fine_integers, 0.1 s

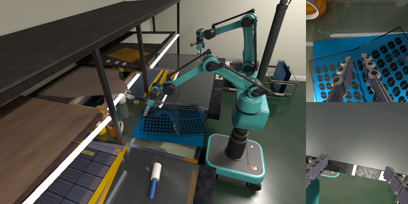R 478 -380 313, 0 0 -100, 0 -100 0, 116. L 789 347 123, 39 10 -91, 24 -97 0, 20. Camera 267 1329 1013, 34 -74 -58, -93 -35 -9
47815,-37965,31269,31405,-6,-25,11599,78931,34660,12317,-29986,-3657,-6340,2039

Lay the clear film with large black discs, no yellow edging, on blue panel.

47812,-37976,31263,31406,-7,-14,11600,80293,32433,11733,-30392,-1834,-6414,2015
